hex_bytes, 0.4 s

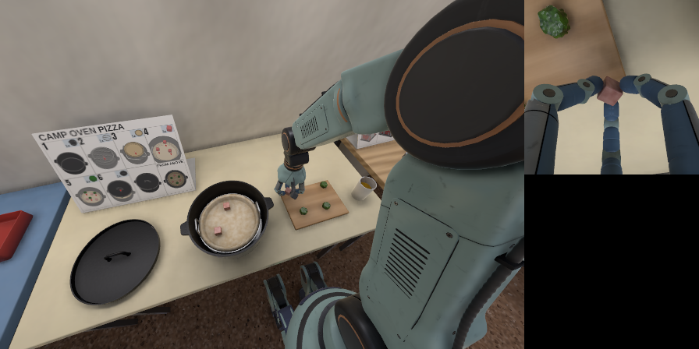R 96 557 354, 0 100 1, -85 0 52, 21, tips 0 -19 147, 16 9 147, -16 9 147. Base. Camera 619, 0 79 61, 100 0 0

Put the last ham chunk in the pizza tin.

8C08423CB80C80BA2EF41800800800800800800800800800800800800
